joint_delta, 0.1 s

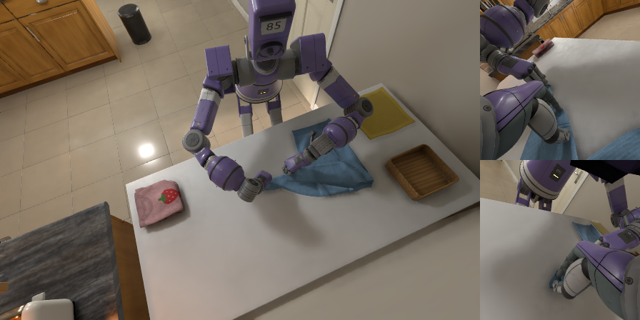R joints 104 31 -80 76 113 -91 -96, 487 -91 820, 0 0 -100, -76 65 0, 1, tips 16 36 122, 16 59 123, 6 44 70, -10 40 62. L joints 77 44 -53 115 78 -70 -26, 438 63 821, 1 0 -100, -14 99 0, 24, tips 15 -20 124, 16 -74 125, 6 -43 74, -10 -40 66. Torso joints 353. Base. Camera 888 -149 1833, -47 -2 -88, 13 99 -9

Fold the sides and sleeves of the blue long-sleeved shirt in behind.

R499500500499500500499506t499496502i499503501m500500498r500500499 L500500500500500500500501t500500500i500500500m500500500r500500500
